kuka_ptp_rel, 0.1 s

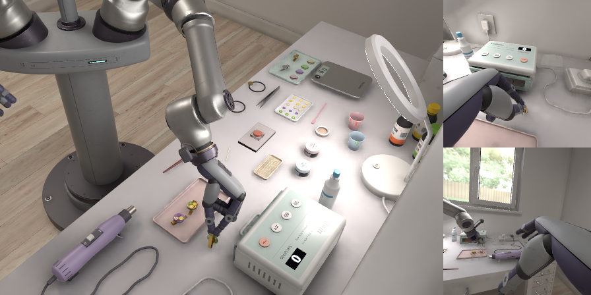R joints 10 29 124 124 47 -141, 510 -81 218, 32 66 -68, 85 12 51, 106, tips 16 -12 136, 28 115 137, 5 116 138, -18 116 134. L joints 12 65 47 125 -32 -74, 778 336 44, 48 -31 -82, -31 -94 17, 0, tips 17 -45 136, 23 -55 138, 6 -33 86, -11 -29 74. Camera 1302 221 835, -69 15 -71, 18 98 4

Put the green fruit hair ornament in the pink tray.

L: PTP_REL {A1 -0.13, A2 0.15, A3 -0.52, A4 0.40, A5 -0.31, A6 -0.43}
L: GRIP(0.1)
L: SET_thumb({thumb_x 0.9, thumb_y -0.5, thumb_z 0.8})
L: SET_index({index_x -0.1, index_y 1.7, index_z -0.1})
